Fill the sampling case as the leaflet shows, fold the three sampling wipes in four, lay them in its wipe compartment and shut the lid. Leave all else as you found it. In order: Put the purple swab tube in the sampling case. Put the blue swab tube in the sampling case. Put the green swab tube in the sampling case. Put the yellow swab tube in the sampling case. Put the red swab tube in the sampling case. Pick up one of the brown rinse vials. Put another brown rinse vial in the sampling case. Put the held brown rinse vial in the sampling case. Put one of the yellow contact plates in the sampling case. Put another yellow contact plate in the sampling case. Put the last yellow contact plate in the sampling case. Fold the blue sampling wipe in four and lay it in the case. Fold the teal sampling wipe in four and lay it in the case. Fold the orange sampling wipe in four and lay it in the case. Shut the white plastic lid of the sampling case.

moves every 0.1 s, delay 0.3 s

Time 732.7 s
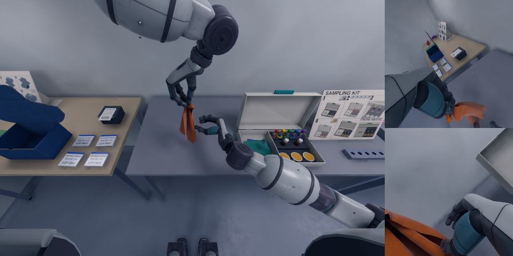C550 R510623360415525545547501588036t522530653i530586655m506587654e637619250 L492580352510599498599490489000t520452654i531437655m506439654e414482321 E500550

R488503505e490506509
R488502506e489507508
R489502505e490507507
R491503504e492506506
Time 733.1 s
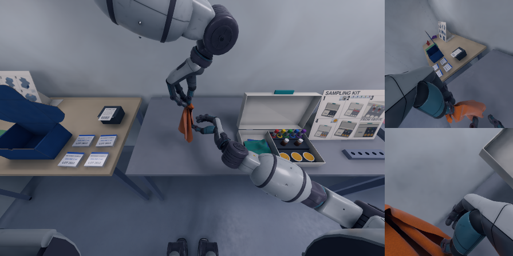C550 R505624363415526545547501588036t522530653i530586655m505587654e633622253 L492580352510599498599490489000t520452654i531437655m506439654e414482321 E500550

R494501503e494504504
R497499502e496502503
R499501501e498501501
Re499500501
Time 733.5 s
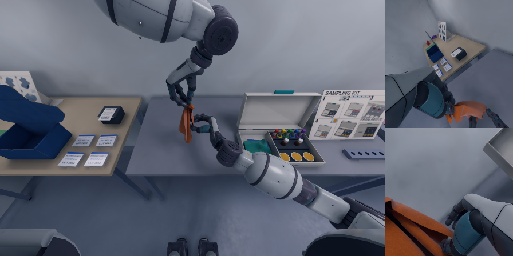C550 R501625365415525545547501588036t522530653i530586655m505587654e630624256 L492580352510599498599490489000t520452654i531437655m506439654e414481321 E500550

R500499500
hold
hold
hold
